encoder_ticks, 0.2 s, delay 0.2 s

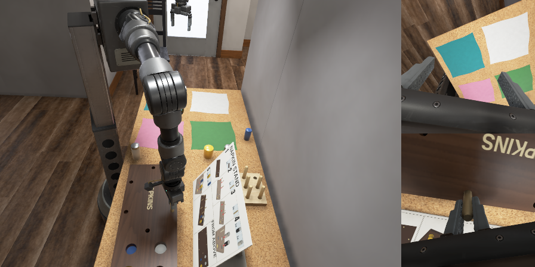R joints 61 92 -147 99 -4 -8 84, 80 -626 74, 0 0 -100, -8 100 0, 15. L joints 128 43 -119 129 -72 20 -152, 419 292 447, 0 0 -100, 57 -82 0, 110. Torso joints 931. Base. Camera -81 -1175 934, 32 69 -65, 92 -37 6
2746,3094,375,3173,2001,1958,3007,15,3505,2534,693,3520,1233,2275,316,110,931,0,0,2048

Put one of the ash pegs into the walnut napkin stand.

2732,3073,365,3157,2026,1966,3021,1,3506,2530,694,3519,1233,2277,319,110,931,0,0,2048
